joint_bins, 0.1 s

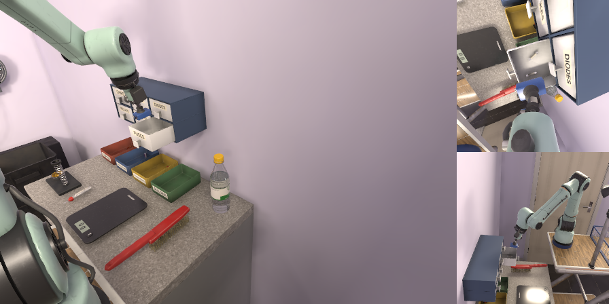R joints -82 23 -40 111 11 35 129, 665 272 351, 29 10 -95, 96 -2 29, 0. Camera 306 -370 613, 65 56 -51, 64 -77 -2

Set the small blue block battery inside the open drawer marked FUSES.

132 130 131 125 130 131 126 0
